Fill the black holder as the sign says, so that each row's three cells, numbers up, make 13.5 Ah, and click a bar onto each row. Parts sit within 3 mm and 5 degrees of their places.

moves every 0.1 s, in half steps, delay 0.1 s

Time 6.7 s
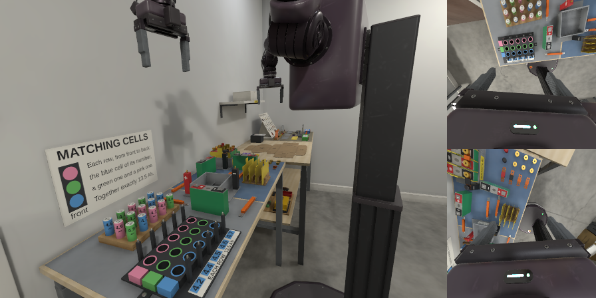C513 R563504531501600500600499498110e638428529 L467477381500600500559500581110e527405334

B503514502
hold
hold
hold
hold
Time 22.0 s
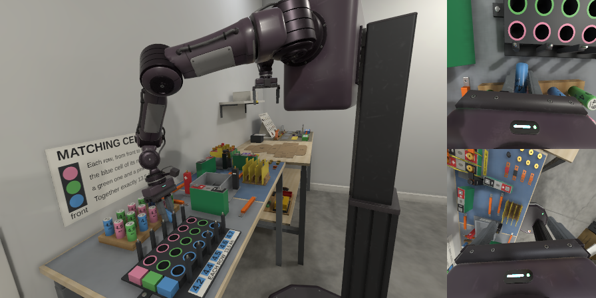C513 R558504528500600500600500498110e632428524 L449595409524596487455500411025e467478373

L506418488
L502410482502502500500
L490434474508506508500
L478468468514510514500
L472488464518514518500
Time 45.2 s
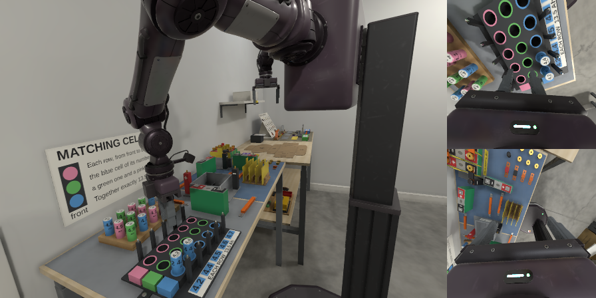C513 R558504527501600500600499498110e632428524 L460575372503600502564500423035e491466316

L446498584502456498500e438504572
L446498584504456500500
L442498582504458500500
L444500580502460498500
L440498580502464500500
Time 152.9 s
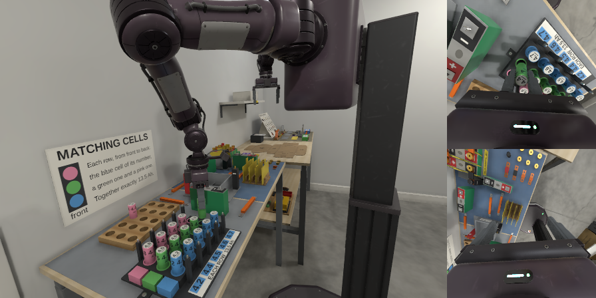C513 R558504528500600500600500498110e632428524 L480580398500600500519500402025e474468338

L500532500
L502522500e498516506
L502508498e502512498
hold
L502498498
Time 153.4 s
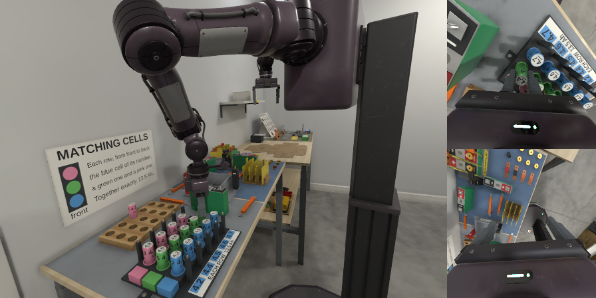C513 R558504528500600500600500498110e632428524 L479587399500600500519500402025e473472340

hold
hold
hold
L500500500
hold
hold
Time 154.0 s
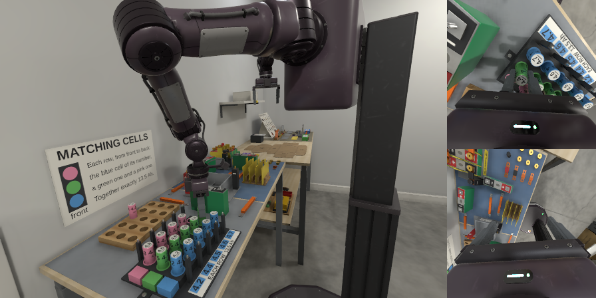C513 R558504528500600500600500498110e632428524 L479587399500600500519500402025e473472340

hold
L500506500
L500512500
L500514498
L500512500500500500510
hold
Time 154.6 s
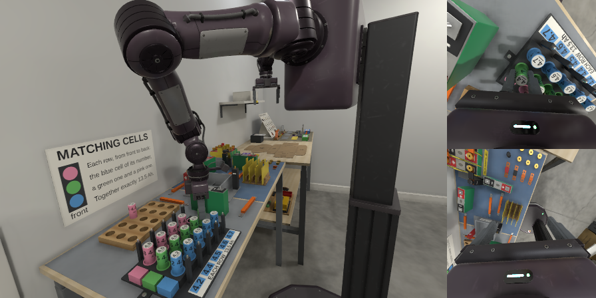C513 R558504528500600500600500498110e632428524 L479589399500600499519499402025e473473341

hold
L500500498
hold
hold
L502494498
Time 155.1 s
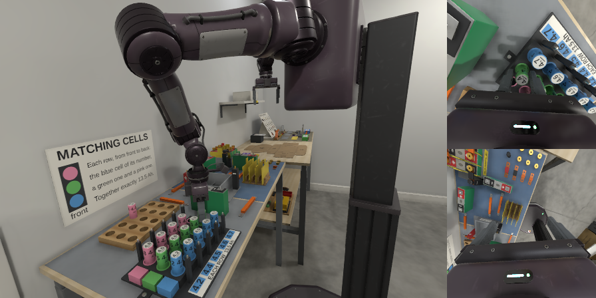C513 R558504528500600500600500498110e632428524 L479591399500600499519499402035e473474341

L504474498
L500452500
L480436506500498500500
L458432510500488500500
L442452514502458500500
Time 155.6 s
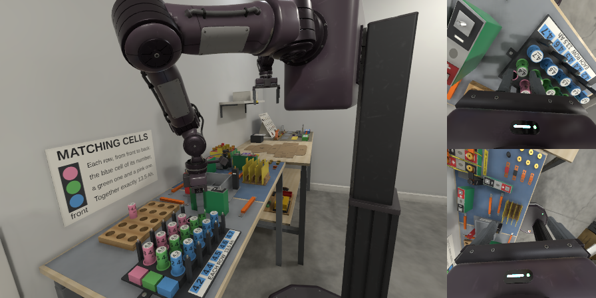C513 R558504527500600500600500498110e632428524 L477582399500600500519500402035e474470338

L434480516502428500500e492494516
L422494520502414498500e486496526
L410496524502412498500
L400498525502412500500
L398498525502412500500
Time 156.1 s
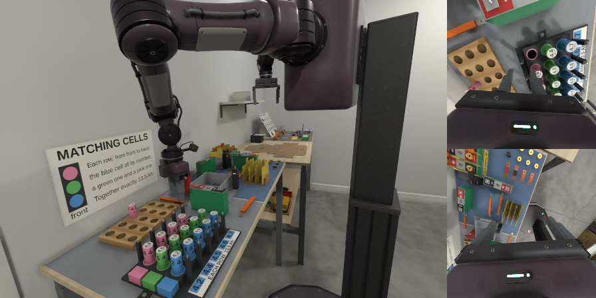C513 R558504528500600500600500498110e632428524 L460575404501600501568501427035e472468341

L400498525504412500500
L404498525504412500500
L418500520502412500500e486512556
L430502516502414500500
L432504516502430502500
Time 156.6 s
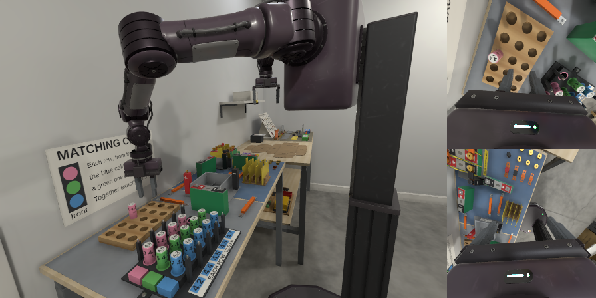C513 R558504527500600500600500498110e632428524 L430575411500600504599500511035e468472354

L436508514500450502500
L450518512500472502500
L466524508
L484518502
hold
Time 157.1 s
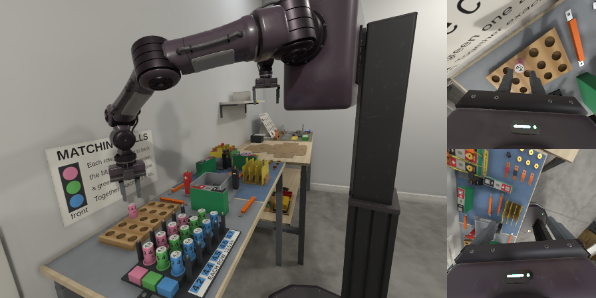C513 R558504528500600500600500498110e632428524 L415580416498600504587500550035e467477368

hold
hold
hold
hold
L502512500
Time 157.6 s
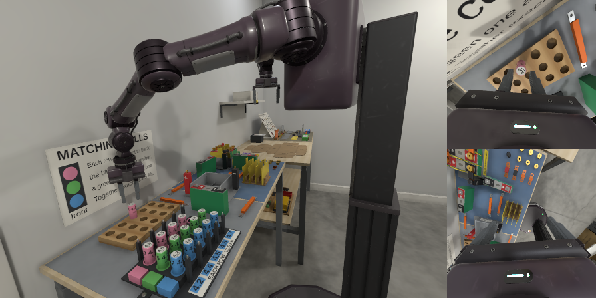C513 R558504527500600500600500498110e632428524 L414580416497600504587501549035e467478369

L502524498
L502532498
L502534498
L504534498
L504526498
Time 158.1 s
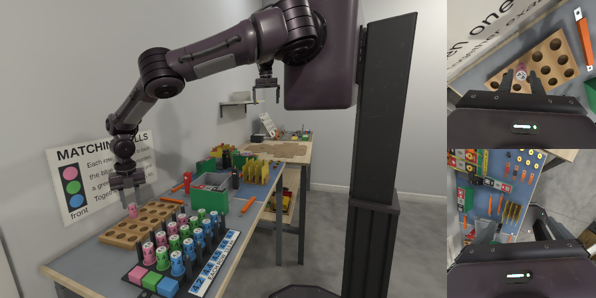C513 R558504528500600500600500498110e632428524 L414587416497600504587500549035e468482373

L502512498
L502502500
hold
L504498498500500500465
hold
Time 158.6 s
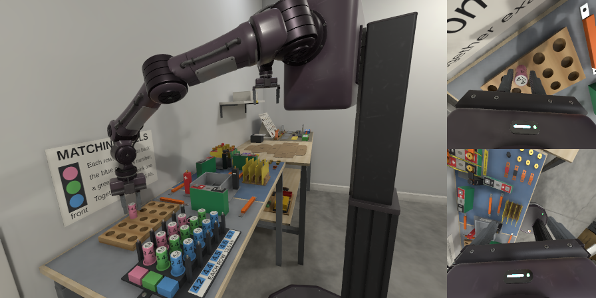C513 R558504528500600500600500498110e632428524 L414591416497600504587500549035e469484375

hold
hold
hold
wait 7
L502484496
L502468496
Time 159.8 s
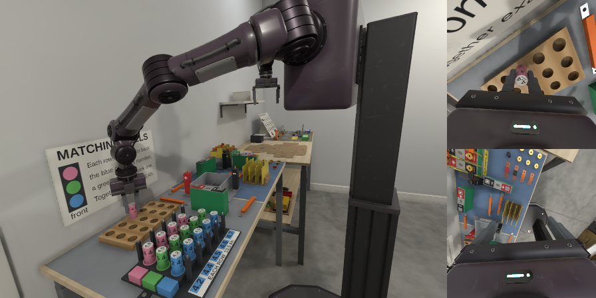C513 R558504528500600500600500498110e632428524 L414591416497600504587500549025e469484375

L502450498
L506436498
L516418496e490454466
L528412494500506498500
L546436490500532498500
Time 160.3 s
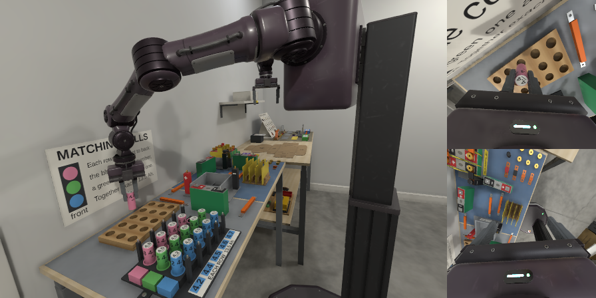C513 R558504527500600500600500498110e632428524 L414579415497600504587501549025e467476366

L562466486500562500500
L574486482500580500500
L580492482500588498500
L588496480500592498500
L592498479500592500500e510484464
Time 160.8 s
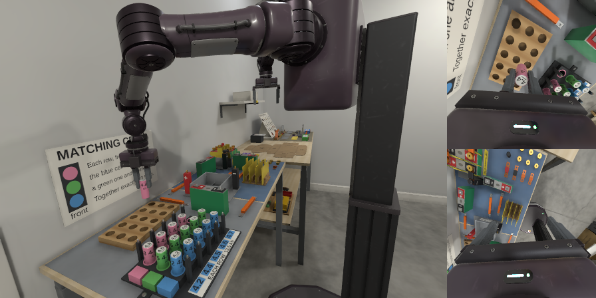C513 R558504527500600500600500498110e632428524 L432567412500600505600500493025e469469351

L592500479500592500500
L588498482500594500500
L576500482500592500500
L564502484500588498500
L564506484500574498500
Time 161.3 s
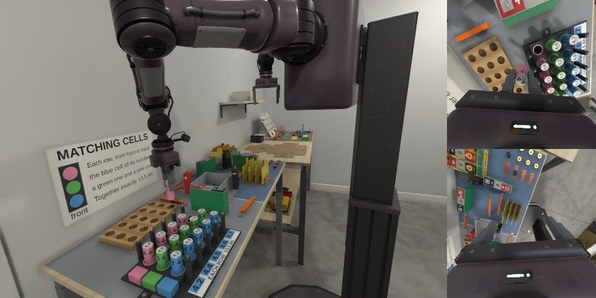C513 R558504527500600500600500498110e632428525 L455567406503600503558500418025e472466341

L566514486500554500500e502498496
L552530488500530500500
L532544492
L516548496
L504542498
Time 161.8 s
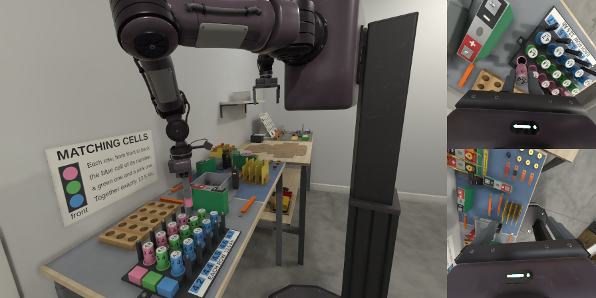C513 R559504527500600500600500498110e632428524 L469574403505600501519500402025e473467339

L502524498
hold
hold
hold
L500512500
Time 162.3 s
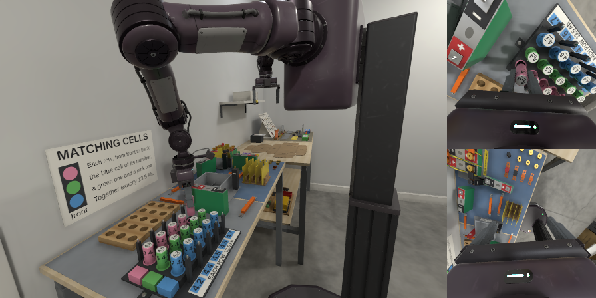C513 R558504528500600500600500498110e632428524 L470580403505600501519500402025e473469341

L500528502
L500534500
L500534500
L502532498
L502526498
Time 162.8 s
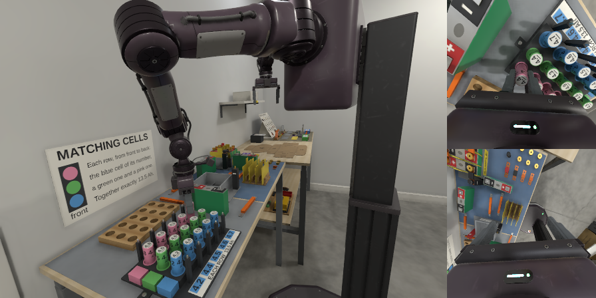C513 R558504528500600500600500498110e632428524 L469587403505600501519500402025e472472344

L502514498
hold
hold
L502500498500500500510
hold
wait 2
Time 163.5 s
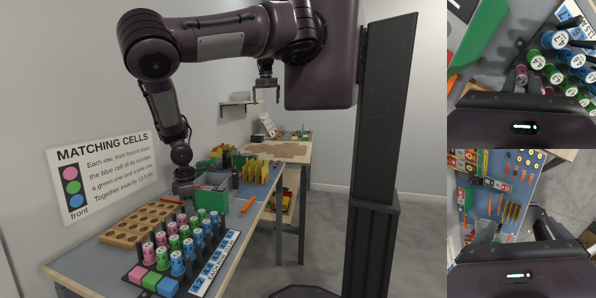C513 R558504528500600500600500498110e632428524 L469591403505600501519500402025e471474345

hold
hold
L502494500
L502478500
L502456500
L508428502e504470482
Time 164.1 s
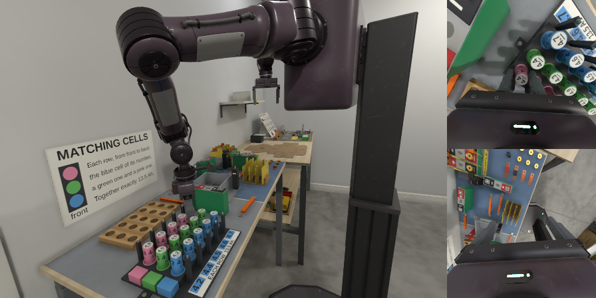C513 R558504528500600500600500498110e632428524 L470589403505600501519500402035e472473344

L516414508500498500491e504466482
L534428518498490502500e500480496
L550454530498480502500e492492514
L560476536498470500500e484496532
L564486538498462500500
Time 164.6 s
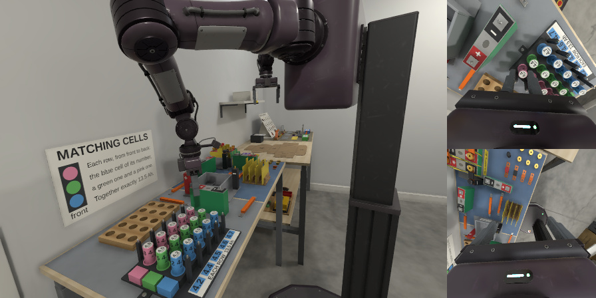C513 R558504527500600500600500498110e632428525 L476571407504600501527500404026e472467341

L572492542498458502500
L582496548498456502500
L588500550500456502500
L584500548500458502500
L576500544498458502500
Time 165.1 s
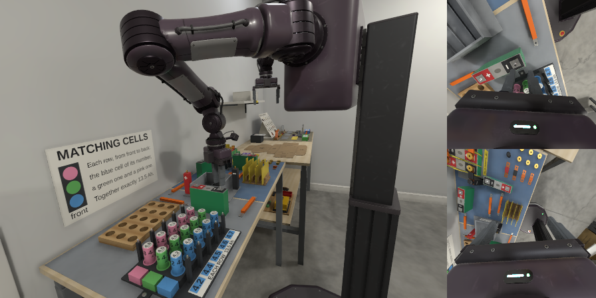C513 R558504528500600500600500498110e632428524 L497570419502600501561499421026e467471357

L566500538498456502500e498520586
L554502532500458502500e500498580
L548508526500462502500e504498574
L552524528500476500500e512522570
L554546528e520542566
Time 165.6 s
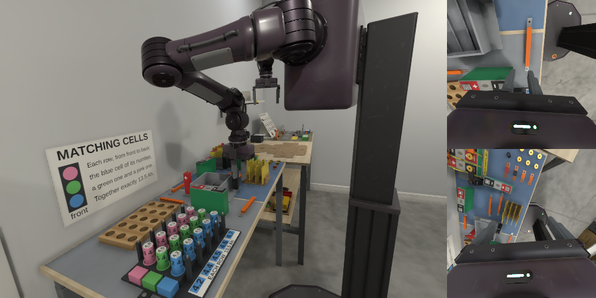C513 R558504528500600500600500498110e632428524 L514571430500600500587500450026e467475381

L534570518e520548542
L512586504500500500500e518558508
L500574496e514550492
L498552494
L498526496
